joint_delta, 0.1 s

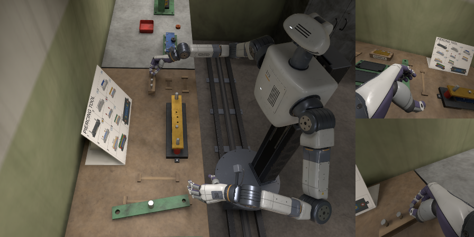R joints -14 48 19 98 43 -40 68, 533 -532 75, 59 41 -70, 57 -82 0, 1, tips 15 35 124, 16 59 125, 7 44 64, -10 41 57, -21 40 51. L joints 8 45 4 116 74 -64 40, 520 249 198, 6 -76 -65, -100 -8 0, 70, tips 15 -4 124, 21 -90 125, 4 -90 126, -13 -89 122, -28 -92 108. Torso joints 704. Base. Camera 788 676 1219, -21 -58 -79, -96 28 4

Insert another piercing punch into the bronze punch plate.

R499504505506502493503499t501511496i502489496m500501499r499501499l500501499 L500500500500500500500499t500500500r500500500l500501501 B500500500
